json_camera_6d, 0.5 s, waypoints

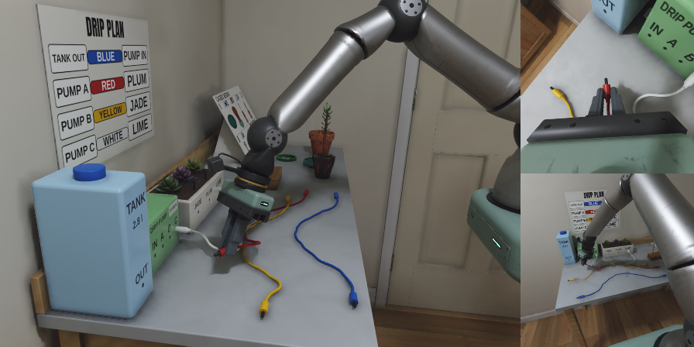R -62 141 769, -34 94 4, -60 -25 76, 12. Base. Camera 435, 2 -95 -30
{"arm": {"position": [-0.062, 0.141, 0.769], "rotation": [-0.727, -0.231, -0.646, -0.598, -0.249, 0.762], "gripper": 0.012}, "base": [0.000, 0.000, 0.000]}

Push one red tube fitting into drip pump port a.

{"arm": {"position": [-0.132, 0.141, 0.803], "rotation": [-0.897, -0.398, -0.191, -0.066, -0.307, 0.949], "gripper": 0.000}, "base": [0.000, 0.000, 0.000]}
